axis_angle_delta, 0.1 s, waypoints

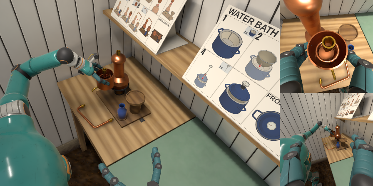R 311 -221 415, 21 98 -7, 97 -22 -10, 126, tips 0 -75 146, 12 74 147, -12 74 147. L 504 342 206, 68 -12 -72, -18 -98 0, 82, tips 0 53 145, 12 -47 147, -12 -47 147. Base. Camera 149 -467 966, 42 57 -71, 83 -55 5

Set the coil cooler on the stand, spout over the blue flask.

right position: 0.0 0.0 0.0; rotation: 0.85 -0.14 -0.50 0.3; thumb: 0.0 0.0 0.0; index: 0.0 0.0 0.0; middle: 0.0 0.0 0.0
left position: 3.7 -5.8 0.0; rotation: -0.13 -0.05 -0.99 1.4; gripper: 6.8; thumb: 0.0 -2.1 -0.1; index: 0.0 1.7 -0.1; middle: 0.0 1.6 -0.1
base: 0.0 0.0 0.0
